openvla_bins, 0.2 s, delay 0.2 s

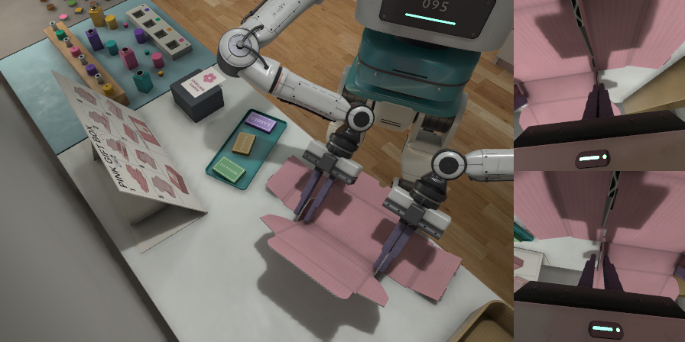R 114 101 957, -44 86 26, 77 51 -38, 18. L 275 207 878, -44 86 28, 77 51 -38, 2. Base. Camera 910, -5 -55 -84

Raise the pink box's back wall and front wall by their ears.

129 123 125 147 140 119 36 128 128 128 128 128 128 0 128 128 128
